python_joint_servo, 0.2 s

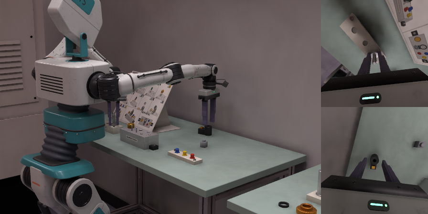R joints 97 17 -115 28 -67 86 -87, 648 -290 893, 0 0 -100, -99 -10 0, 58. L joints 123 23 -128 120 109 -57 134, 359 100 869, 0 0 -100, 80 -60 -1, 26. Torso joints 312. Base. Camera -1121 -1632 1462, 71 67 -22, 69 -73 0
right.servo_j([1.698, 0.300, -2.010, 0.492, -1.162, 1.498, -1.522])
right.gripper.move(0.058)
left.servo_j([2.152, 0.401, -2.231, 2.091, 1.903, -0.993, 2.331])
left.gripper.move(0.026)
torso.move(0.312)
base.move(0.000, 0.000, 0.000)

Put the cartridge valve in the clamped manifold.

left.servo_j([2.152, 0.400, -2.231, 2.090, 1.901, -0.992, 2.332])
left.gripper.move(0.001)
